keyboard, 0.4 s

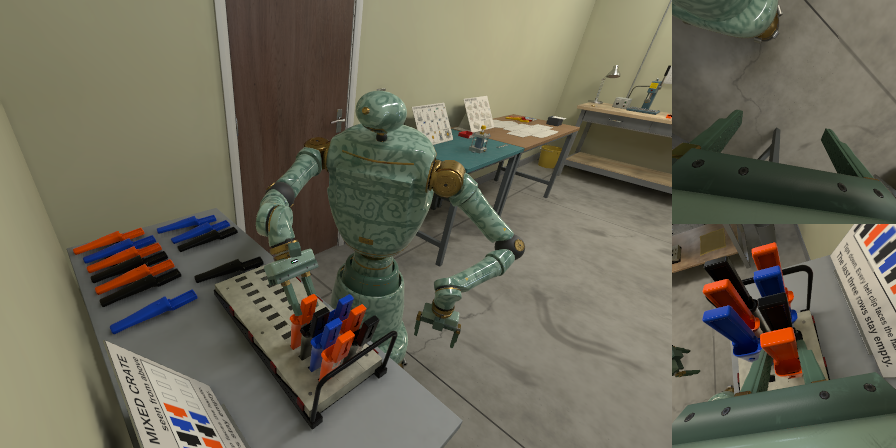R -39 554 585, 39 79 -47, -77 -1 -64, 35. L 386 888 813, 0 100 0, 92 0 -39, 110. Base. Camera 1515, 3 49 87, 100 -6 0

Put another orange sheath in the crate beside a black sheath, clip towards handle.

R> f1 z17
